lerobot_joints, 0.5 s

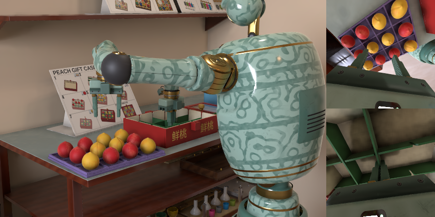R joints 105 7 -106 88 -113 88 -126, 489 20 36, -1 0 -100, 1 -100 0, 3. L joints 132 77 -113 115 134 -111 28, 444 388 159, 1 0 -100, -70 -71 0, 68. Torso joints 222. Base. Camera -762 1310 523, 69 -69 -22, -70 -71 0
{"right_j1.pos": 105.4, "right_j2.pos": 6.6, "right_j3.pos": -106.1, "right_j4.pos": 87.9, "right_j5.pos": -113.0, "right_j6.pos": 88.3, "right_j7.pos": -126.1, "right_grip.pos": 3, "left_j1.pos": 132.2, "left_j2.pos": 76.6, "left_j3.pos": -113.5, "left_j4.pos": 114.9, "left_j5.pos": 133.5, "left_j6.pos": -110.8, "left_j7.pos": 28.4, "left_grip.pos": 62, "t1.pos": 221.8, "forward.pos": 0.0, "left.pos": 0.0, "turn_left.pos": 0.0}

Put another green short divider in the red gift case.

{"right_j1.pos": 105.3, "right_j2.pos": 6.7, "right_j3.pos": -106.2, "right_j4.pos": 88.3, "right_j5.pos": -113.3, "right_j6.pos": 88.1, "right_j7.pos": -125.8, "right_grip.pos": 15, "left_j1.pos": 132.2, "left_j2.pos": 76.6, "left_j3.pos": -113.5, "left_j4.pos": 114.9, "left_j5.pos": 133.5, "left_j6.pos": -110.8, "left_j7.pos": 28.4, "left_grip.pos": 62, "t1.pos": 221.7, "forward.pos": 0.3, "left.pos": 0.1, "turn_left.pos": 0.0}
